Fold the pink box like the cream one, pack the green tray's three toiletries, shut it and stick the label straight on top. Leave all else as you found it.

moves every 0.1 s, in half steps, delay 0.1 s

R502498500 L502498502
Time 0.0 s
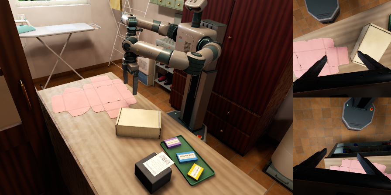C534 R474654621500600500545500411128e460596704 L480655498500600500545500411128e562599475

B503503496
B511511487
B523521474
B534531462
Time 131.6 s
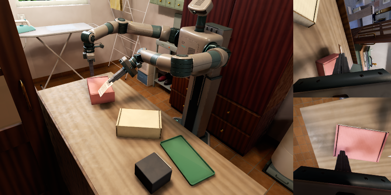C534 R409667558500600500534500406000e454596631 L446652512425558469446418478000e544596461

L412504645
L422512642
L442518622500504500500
L463520593e453522584
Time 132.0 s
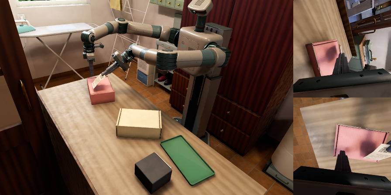C534 R409667558500600500534500406000e454596631 L431653534423557471446418480000e529598480

L484514555
hold
hold
hold
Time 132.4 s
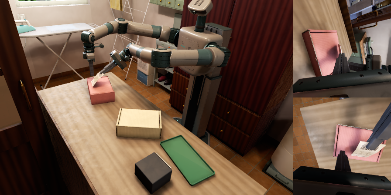C534 R409667558500600500534500406000e454596630 L428656544423558472446418481000e523600491

L502498500
hold
L502502500
L502510500
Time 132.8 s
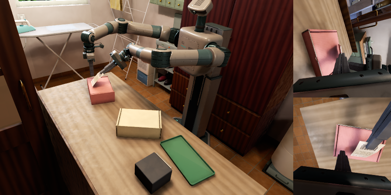C534 R409667558500600500534500406000e454596630 L428656544423558472446418481000e523601491

R506498490 L508526502
R513500472 L518544505
R522502447 L526558509
R530504425 L532568509
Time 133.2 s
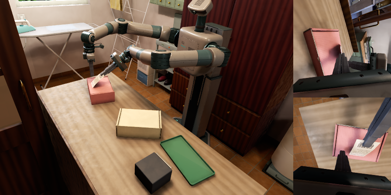C534 R410667556500600500534500406000e454596629 L429660545423558472446418481000e522603491

R533510413 L528564507
R533520415 L522556505e498536500
R528530433 L514538504e496524500
R519538459 L506520502e496510502
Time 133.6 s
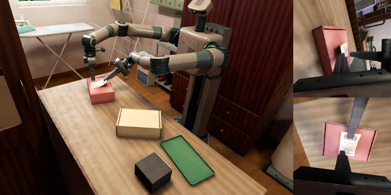C534 R414670543500600500534500406000e456598619 L432670546423558472446418481000e522610491

R509542482 Le498506500
R504548496
R504540500 L502498500500500500510
R502526500e502512492
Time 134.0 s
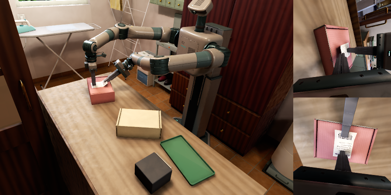C534 R416676539500600500534500406000e456601614 L433672546423557472446418481001e522611492

R502508500
R502474500
R524468507
R561482520 L502498500
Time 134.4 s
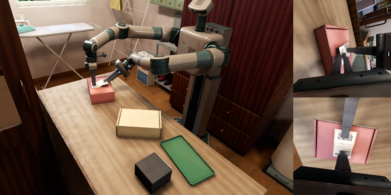C534 R416675539500600500534500406000e457601614 L433673546423557472446418481010e522611492

R579510528 L516486506
R565536524 L536474511
R534538513 L558462512500500500510
R512530502 L582450505
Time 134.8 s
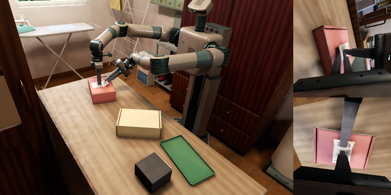C534 R425676543499600500534500406000e455599622 L435671547423557472446418481010e522610492

R506508500e502504494 L598444495500500500526
R506476500e504486492 L607440481
R524468507 L599446473500498500525
R557484518 L583454473
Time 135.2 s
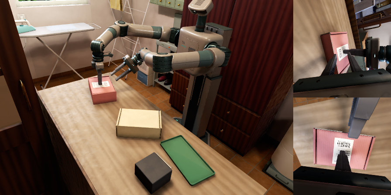C534 R425676543499600500534500406000e455599623 L450662546423557473446418481060e524605487

R571510524 L559466482
R557536520 L534480491500500500500
R528540511
R510530504
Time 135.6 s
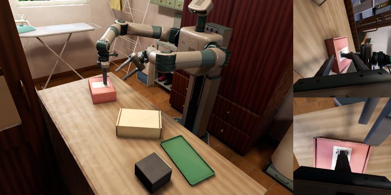C534 R434676546499600500534500406000e454598628 L459657544423557472446418481070e528601482

R506508502
R506476502e502488492
R506458502e504478494
R504456500e504478494
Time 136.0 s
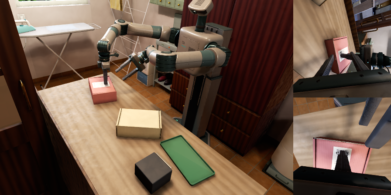C534 R435676546499600500534500406000e454598629 L459658543423557472446418481070e528601481

R504468500e502488492
Re502496494
hold
hold
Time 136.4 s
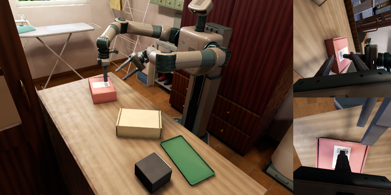C534 R435671546500600500534500406000e455595629 L459657543423557472446418481070e528601481

hold
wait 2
R504498498 L504498498
hold
hold
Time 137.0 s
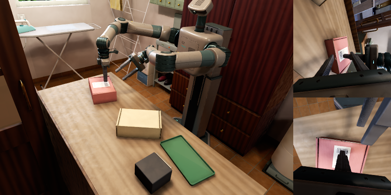C534 R435671546500600500534500406000e455595629 L459657543423557472446418481070e528601481

R504498498 L504498498
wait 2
R502476500500500500510
R502452508500500500526
R499432538
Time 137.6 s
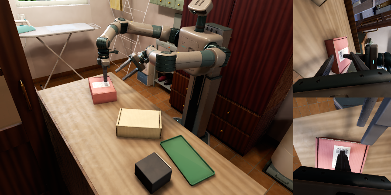C534 R435671546500600500534500406003e455595628 L459657543423557472446418481070e528601481

R498426576500500500522
R495432610
R496444626500500500522e506476616
R496460614e507484602
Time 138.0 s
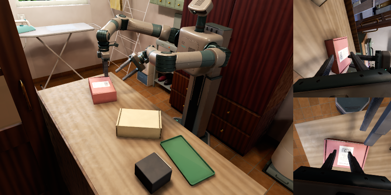C534 R434660555500600500534500406048e455590638 L459657543423557472446418481070e528601481

R499472590e508488578
R502482552
R503490524
hold
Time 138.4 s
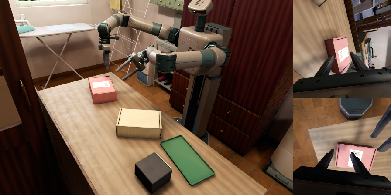C534 R433655571500600499534499406070e456587653 L459657543423557472446418481070e528601481

hold
hold
hold
hold
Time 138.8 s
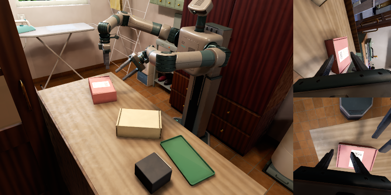C534 R433655572500600500534500406070e456587654 L459657543423557472446418481070e528601481

hold
hold
hold
hold
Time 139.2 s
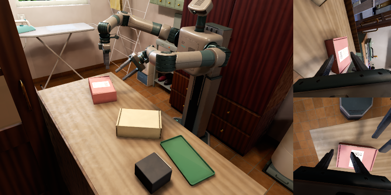C534 R433655572500600500534500406070e456587654 L459657543423557472446418481070e528601481

hold
hold
hold
hold
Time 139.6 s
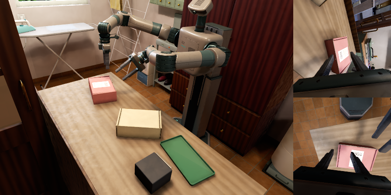C534 R433655572500600500534500406070e456587654 L459657543423557472446418481070e528601481

done
